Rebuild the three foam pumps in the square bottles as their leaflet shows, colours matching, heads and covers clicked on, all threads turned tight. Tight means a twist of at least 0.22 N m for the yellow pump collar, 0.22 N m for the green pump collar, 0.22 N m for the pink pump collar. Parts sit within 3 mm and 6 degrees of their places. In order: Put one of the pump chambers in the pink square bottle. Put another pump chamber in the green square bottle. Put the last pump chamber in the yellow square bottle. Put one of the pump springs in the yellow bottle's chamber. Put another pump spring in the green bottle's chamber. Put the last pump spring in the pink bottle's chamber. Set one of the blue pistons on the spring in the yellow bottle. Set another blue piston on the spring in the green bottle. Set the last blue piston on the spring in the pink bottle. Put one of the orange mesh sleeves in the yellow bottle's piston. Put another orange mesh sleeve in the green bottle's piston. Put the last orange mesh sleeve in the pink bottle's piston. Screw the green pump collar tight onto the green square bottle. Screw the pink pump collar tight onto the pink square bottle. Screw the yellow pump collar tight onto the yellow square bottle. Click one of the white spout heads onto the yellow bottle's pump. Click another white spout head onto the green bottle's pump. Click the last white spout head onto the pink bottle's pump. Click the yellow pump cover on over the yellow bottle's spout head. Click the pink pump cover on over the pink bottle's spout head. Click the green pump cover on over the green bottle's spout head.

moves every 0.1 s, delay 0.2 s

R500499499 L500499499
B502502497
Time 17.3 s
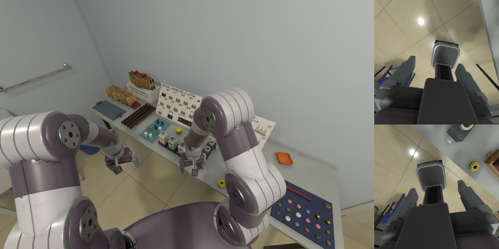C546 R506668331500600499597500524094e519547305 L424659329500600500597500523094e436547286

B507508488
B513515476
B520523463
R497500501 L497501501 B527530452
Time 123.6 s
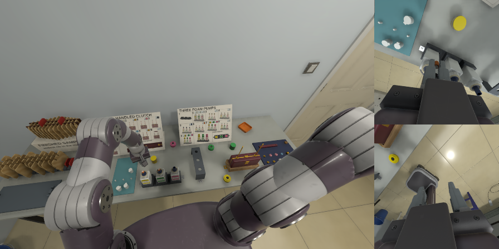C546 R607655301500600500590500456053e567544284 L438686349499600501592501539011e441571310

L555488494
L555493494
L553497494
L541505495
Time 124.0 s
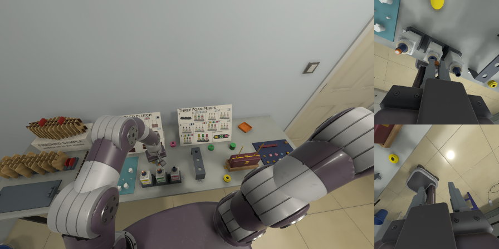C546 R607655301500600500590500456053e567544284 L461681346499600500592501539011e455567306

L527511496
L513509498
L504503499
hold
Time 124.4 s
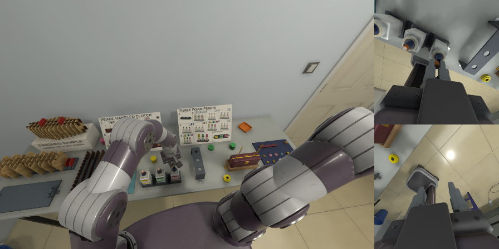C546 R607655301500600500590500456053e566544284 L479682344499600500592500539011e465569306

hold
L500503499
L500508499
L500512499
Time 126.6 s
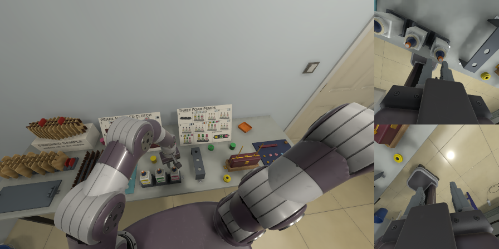C546 R603647308500600499591500459060e559540284 L474676342501600501592499538022e460561301

R471503549501493501500 L456477480
R471506549501492501500 L455480479
R470508548501492501500 L454482479
R470510546501493501500 L454483479
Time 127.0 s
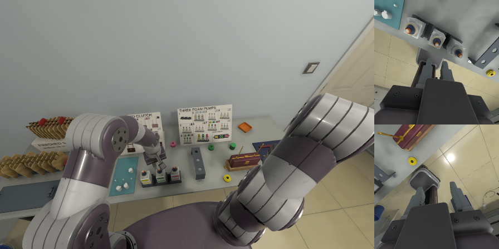C546 R591646328500600499595499469060e556541293 L457666334500600501592499539022e449552291

R471512546501493501500 L453484479
R471514547502492500500 L453485478500499500500
R471516546502492500500 L453487478
R471517546501493501500 L452488478
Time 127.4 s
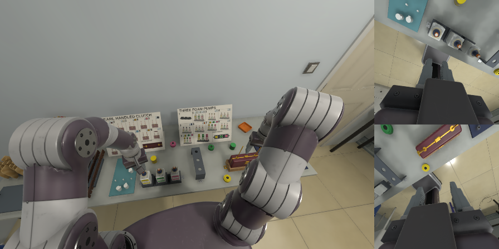C546 R580651348500600498598499479060e555546306 L437659326501600501592499539022e440546282

R472518545501493501500 L452490478
R473520544502493500500 L453492478
R473522544502493500500 L455495479
R473524543502493501500 L463500483499499501500
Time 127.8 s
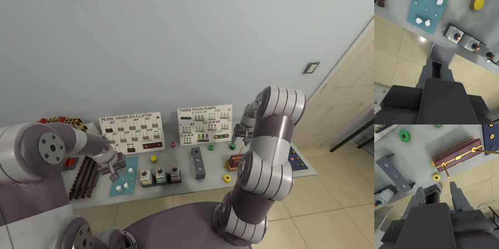C546 R568659367500600498599500489060e552556321 L417654317501600501592498540022e433543274

R474526542501493501500 L474505487
R475529541501494500500 L487505493
R476532539502494500500
R478535536502494500500
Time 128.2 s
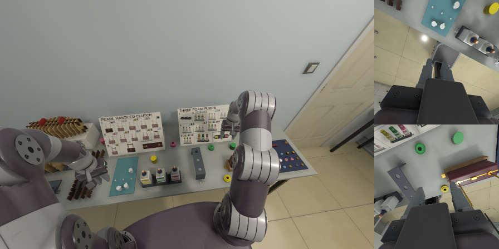C546 R557669385500600498600500499060e548570335 L404655311501600501591499541022e428544273

R480539532502494501500 L500499498
R484544525501496501500
R489547518501497500500
R494545509
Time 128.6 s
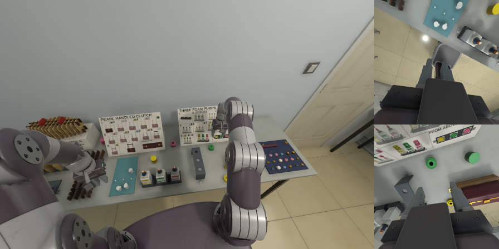C546 R548685399500600499600500507060e544589345 L404655311500600500591500541022e428544273

R497540503
R499538500
R500537499
R501532499
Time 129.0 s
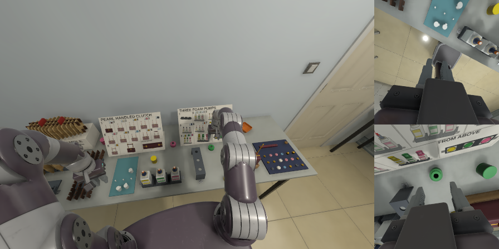C547 R546703403500600498600500509060e543606348 L404655310500600500591500541022e428544273

R501525499
R500515499e500511502
hold
R500499499501500500500
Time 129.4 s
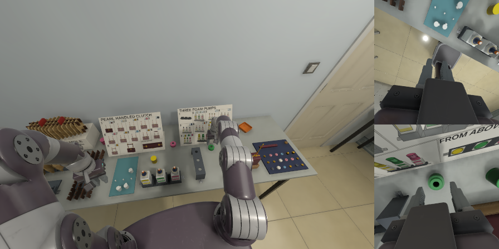C546 R546716403500600499600500509060e543615349 L404655310500600500591500541022e428544273

hold
R500500499
R499507497
R498514496e499506501 Le498497504
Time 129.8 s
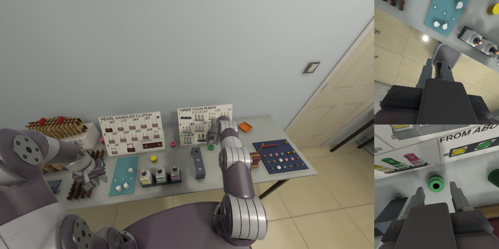C546 R546715403500600500600500509060e543614350 L404654311500600500591500541022e428544273

R498522496
R499526497
R500518499
hold
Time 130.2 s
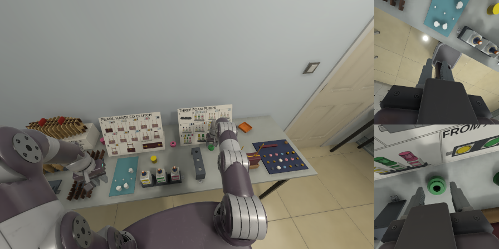C546 R546724402500600499600500509060e543622350 L404655311500600500591500541022e428544274

hold
hold
hold
hold
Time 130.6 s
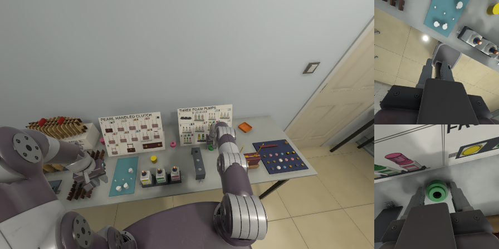C546 R546727402500600500600500509060e543624350 L404655311500600500591500541022e428544274

R500499499500500500460
R500499499500500500460
R500499498500500500460
R500499498501500500490
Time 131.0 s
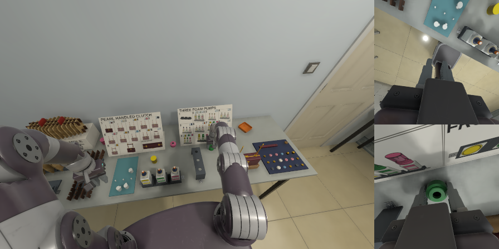C546 R546727402500600500600500509046e543624350 L404655311500600500591500541022e428544274

R500499499501500500490
R500499500500500500490
hold
hold
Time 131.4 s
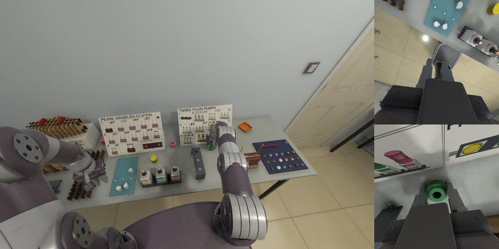C546 R546727402500600500600500509046e543624350 L404655311500600500591500541022e428544274

hold
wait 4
R501498498
hold
hold
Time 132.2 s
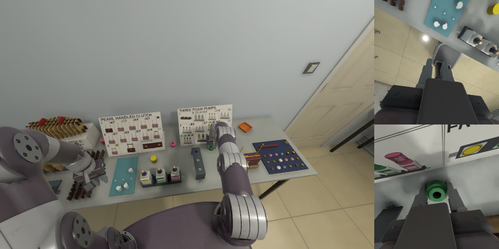C546 R546727402500600500600500509046e543624350 L404655311500600500591500541022e428544274

hold
R500494500 L492495492500498500500
R499487499500499500500 L483491484500496500500
R493472494500493500500 L474494475500493500500
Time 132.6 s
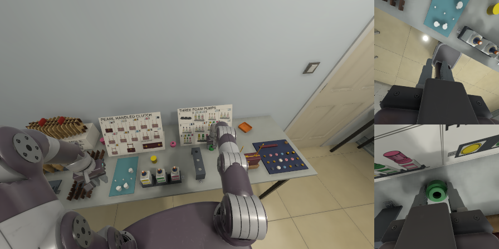C546 R546727402500600500600500509046e543623350 L404655311500600500591500541022e428544274

R486459488500485500500 L469500471500492501500
R477455481500474500500 L472504475500493501500
R469459475499465500500 L481505482500496501500
R464465471498459500500 L490503491500498501500
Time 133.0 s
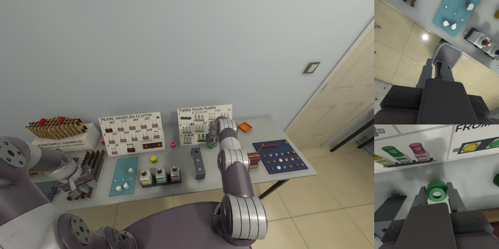C547 R543716400500600501598500520046e541609350 L394653302500600500587499549022e424543269

R461469469499455500500 L497501496
R459473467499452500500
R458476467499451499500
R457478466499451499500
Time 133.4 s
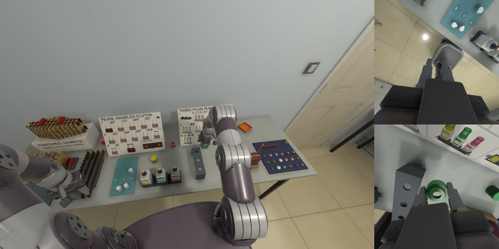C546 R527700388500600501566499575046e530584344 L389655297500600500585500552022e422544268

R457481466499451500500
R457482466499450500500
R457484465499449500500
R456485465499449500500
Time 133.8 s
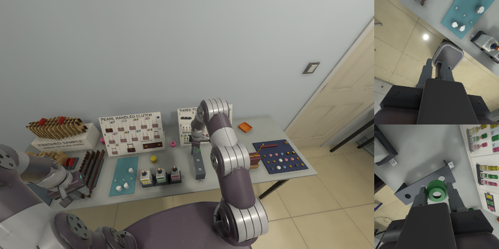C546 R509691374500600501500499600046e518573337 L389655297500600500585500552022e422544268

R457487466499450500500
R457489466499450500500
R457490466499450500500
R458491466499451500500
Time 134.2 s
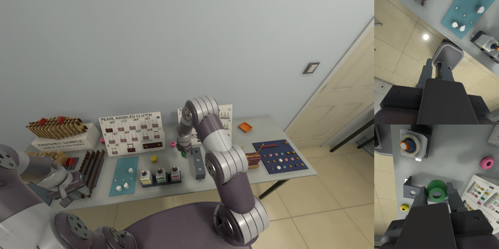C546 R491685360501600501433500574046e506567327 L389655297500600500585500552022e422544268

R458492466499451501500
R458495466499450501500
R459497467499452501500
R466502473499461500500
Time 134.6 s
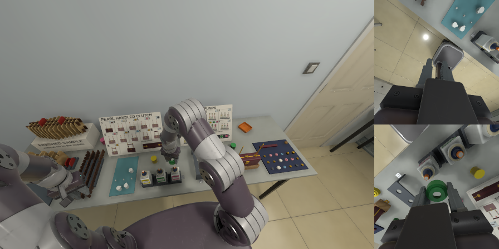C546 R475682348501600501402501520046e498565320 L389655298500600500585500552022e423544268

R476506481500472500500
R488506490500485501500
R497502496
hold
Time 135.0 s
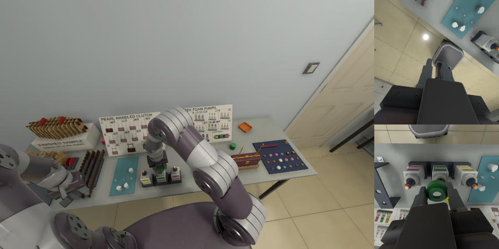C546 R461683337501600501408501461046e489567313 L389655298500600500585500552022e423544268

hold
R501499499500499500500
hold
R500502501
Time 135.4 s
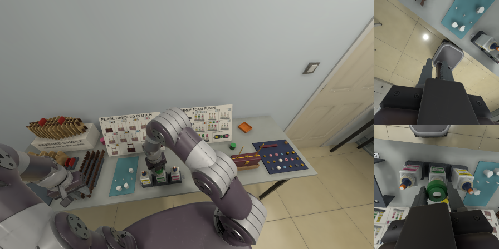C546 R460683336500600500408500460046e488567312 L389655298500600500585500552022e422544268

R500507504
R499510506
R499511506
R499512505
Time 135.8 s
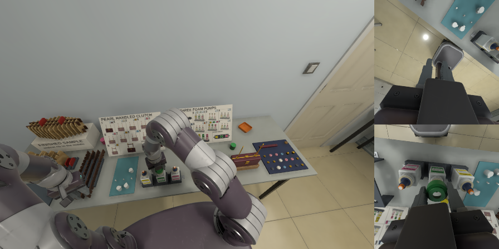C546 R460685337500600500409500459046e488568313 L389655298500600500585500552022e423544268

R500513502
R501513500
R502513499
R501513499
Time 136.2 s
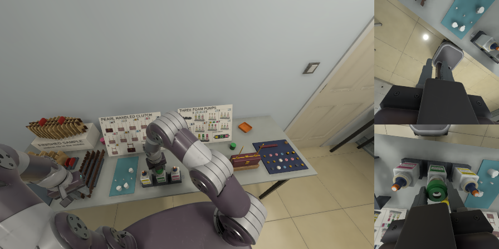C546 R459690339500600500409500459046e486573316 L389655298500600500585500552022e423544268

R501512500
R501508500
hold
R501501499
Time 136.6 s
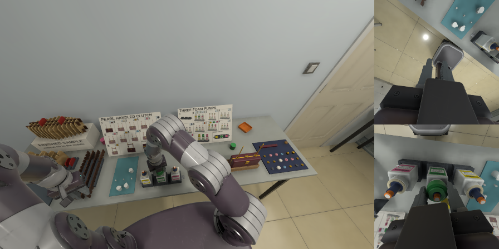C546 R459696339500600500409500459046e484578317 L389655298500600500585500552022e423544268

hold
hold
R501501499500523500500
R501501499500547501500
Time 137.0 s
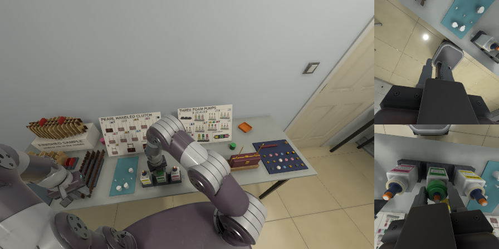C546 R459697340500600500409500459046e484578318 L389655298500600500585500552022e422544268

R501501499500556501500
R501501499500557501500
R501502499500557500500
R501502499500556500500
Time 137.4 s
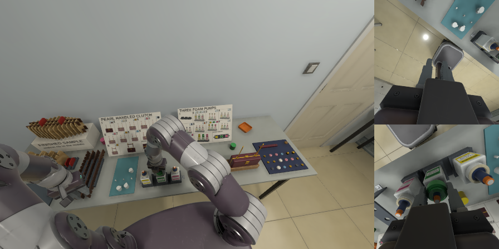C546 R459697340500600500405500532046e484578317 L389655298500600500585500552022e422544268

R502502499500557501500
R502502499500557501500
R502502499499557501500
R502502499499557501500
